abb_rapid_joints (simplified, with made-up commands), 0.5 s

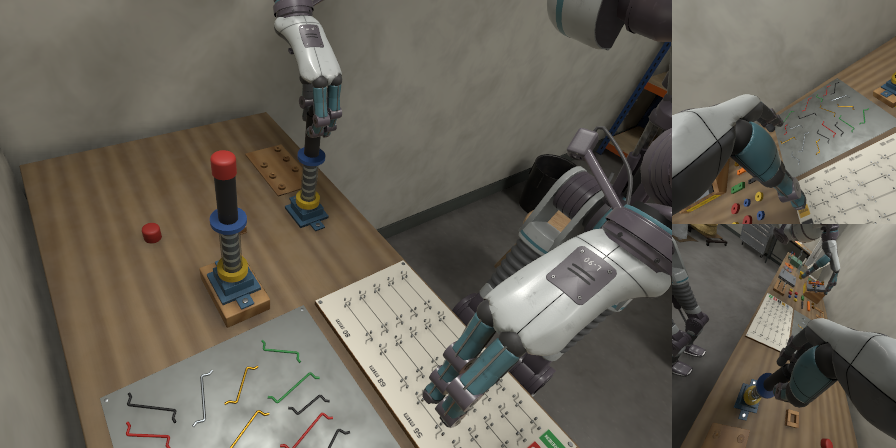R joints -23 98 25 118 124 -55 -62, 487 -364 230, 1 0 -100, 16 99 0, 30, tips 21 33 153, 34 85 155, 9 81 154. L joints 65 47 -49 132 41 -100 62, 584 143 256, 0 0 -100, -100 0 0, 119, tips 21 13 152, 30 -130 154, 6 -130 154. Torso joints 539. Base. Camera 874 216 644, -46 -56 -69, -83 55 11
T_ROB_R: MoveAbsJ [-22.5,98.5,25.2,118.4,123.5,-54.7,-62.0], v10, fine, tool0;
T_ROB_R: g_MoveTo 30.1;
T_ROB_R: Set_thumb [20.5,32.7,153.2];
T_ROB_R: Set_index [33.7,84.8,155.4];
T_ROB_R: Set_middle [8.7,81.5,153.9];
T_ROB_L: MoveAbsJ [65.1,46.8,-49.2,131.8,41.3,-99.6,62.1], v10, fine, tool0;
T_ROB_L: g_MoveTo 119.0;
T_ROB_L: Set_thumb [21.3,13.5,151.9];
T_ROB_L: Set_index [29.9,-129.6,153.6];
T_ROB_L: Set_middle [5.8,-130.1,154.5];
Set_torso [538.8];
Set_base [0.0,0.0,0.0];

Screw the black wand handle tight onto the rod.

T_ROB_R: MoveAbsJ [-38.3,117.2,34.8,108.3,137.1,-78.1,-114.5], v150, fine, tool0;
T_ROB_R: g_MoveTo 30.5;
T_ROB_R: Set_thumb [20.7,32.0,153.2];
T_ROB_R: Set_index [33.7,83.8,154.4];
T_ROB_R: Set_middle [8.7,83.3,153.9];
T_ROB_L: MoveAbsJ [65.1,46.9,-49.1,131.9,41.4,-99.5,62.2], v10, fine, tool0;
Set_base [0.0,-0.1,0.0];
